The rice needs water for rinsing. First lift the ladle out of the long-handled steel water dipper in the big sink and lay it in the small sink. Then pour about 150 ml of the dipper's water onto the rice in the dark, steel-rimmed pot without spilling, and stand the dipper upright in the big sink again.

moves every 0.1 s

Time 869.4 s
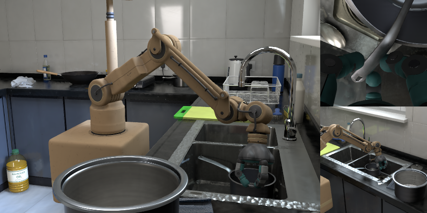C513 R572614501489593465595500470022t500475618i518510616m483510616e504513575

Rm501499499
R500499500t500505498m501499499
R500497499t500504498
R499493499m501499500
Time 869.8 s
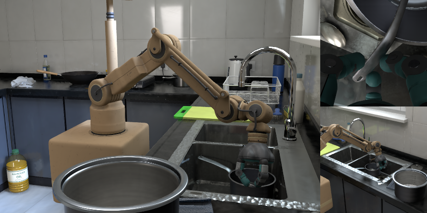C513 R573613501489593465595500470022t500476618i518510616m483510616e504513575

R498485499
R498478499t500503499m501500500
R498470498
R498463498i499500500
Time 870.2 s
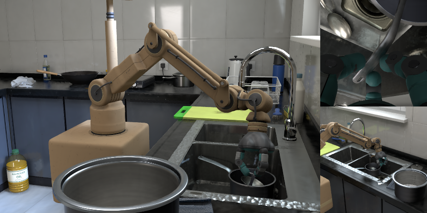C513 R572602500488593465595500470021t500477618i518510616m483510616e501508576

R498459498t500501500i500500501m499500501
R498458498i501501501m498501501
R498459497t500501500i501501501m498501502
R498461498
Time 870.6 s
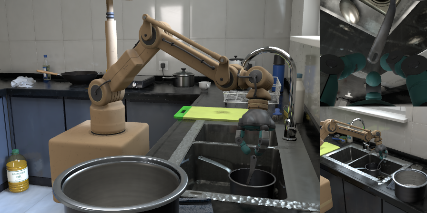C513 R571584499488593465595501470023t500477618i519511618m482510617e497501579

R498468498t500497501i504502502m495503502
R498475498499501500500m496502502
R499483499t500497501
R499489500
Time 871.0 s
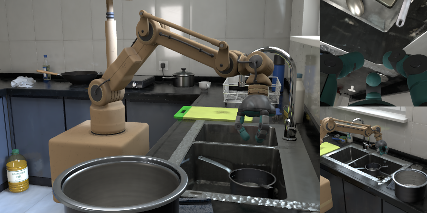C513 R570574498488593464595500469030t500475619i522513619m478513619e494497581

hold
hold
R500500500
hold
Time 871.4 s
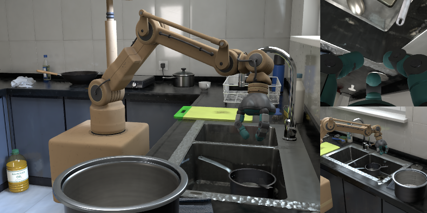C513 R570573498488593464595500469030t500474619i522513619m478513620e494497581

hold
hold
hold
hold
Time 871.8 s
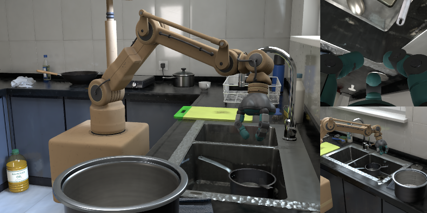C513 R570574498488593464595500469030t500474619i522513619m478513620e494497581

hold
hold
hold
hold
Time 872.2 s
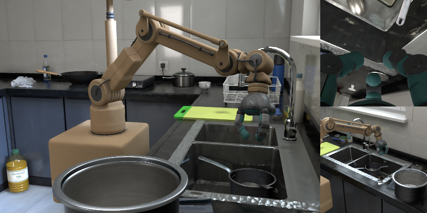C513 R570574498488593464595500469030t500474619i522513619m478513620e494497581

hold
hold
hold
hold
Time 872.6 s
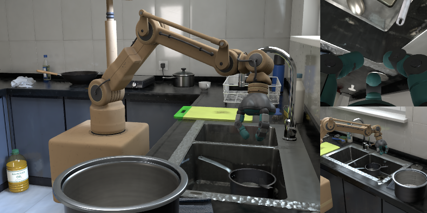C513 R570574498488593464595500469030t500474619i522513619m478513620e494497581

hold
hold
hold
hold
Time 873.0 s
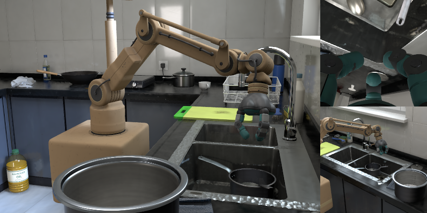C513 R570574498488593464595500469030t500474619i522513619m478513620e494497581

hold
hold
hold
hold
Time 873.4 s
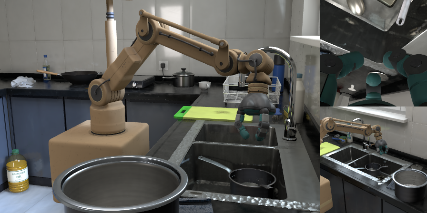C513 R570574498488593464595500469030t500474619i522513619m478513620e494497581

hold
hold
hold
hold
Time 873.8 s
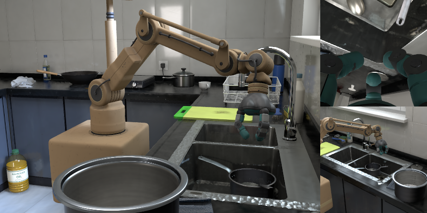C513 R570574498488593464595500469030t500474619i522513619m478513620e494497581

hold
hold
hold
hold
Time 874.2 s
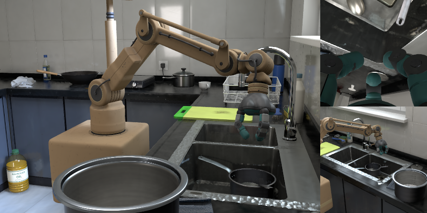C513 R570574498488593464595500469030t500474619i522513619m478513620e494497581

hold
hold
hold
hold
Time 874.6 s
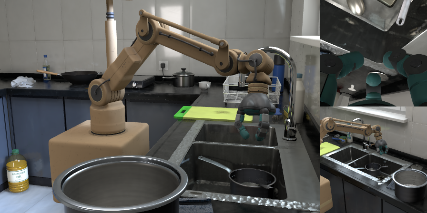C513 R570574498488593464595500469030t500474619i522513619m478513620e494497581

hold
hold
hold
hold
